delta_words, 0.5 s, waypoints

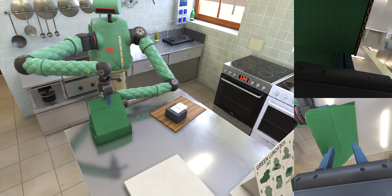R -234 668 942, 0 100 0, 49 0 -87, 48. L -146 830 1007, 45 11 -88, 89 -3 45, 2. Base. Camera 938, 1 57 82, 100 -1 0

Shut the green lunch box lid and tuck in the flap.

R right 6 down 31 away 40 tipaway 0 open 6 L left 1 tipaway 0 close 2 B500500500
